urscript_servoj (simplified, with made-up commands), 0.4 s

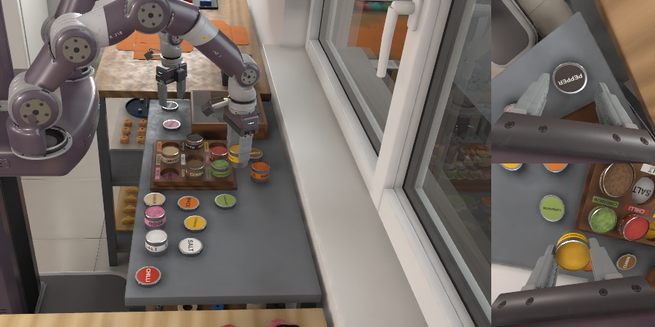R joints -13 36 19 77 0 48 -11, 516 -86 126, -1 0 -100, -41 91 0, 48. L joints 35 29 30 106 0 15 -80, 338 381 35, 0 0 -100, 70 71 0, 70. Torso joints 694. Base. Camera 376 -1296 893, 11 83 -55, 99 -9 6
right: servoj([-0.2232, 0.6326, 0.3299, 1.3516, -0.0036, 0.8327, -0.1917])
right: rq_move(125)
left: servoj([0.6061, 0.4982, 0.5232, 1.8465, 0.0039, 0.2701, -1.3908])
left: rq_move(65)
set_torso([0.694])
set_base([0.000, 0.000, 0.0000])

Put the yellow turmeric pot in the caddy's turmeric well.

right: servoj([-0.4262, 0.6762, 0.3169, 1.3035, 0.0093, 0.8512, -0.1868])
right: rq_move(152)
left: servoj([0.6064, 0.4985, 0.5232, 1.8463, 0.0060, 0.2702, -1.3931])
set_base([0.000, 0.000, 0.0002])
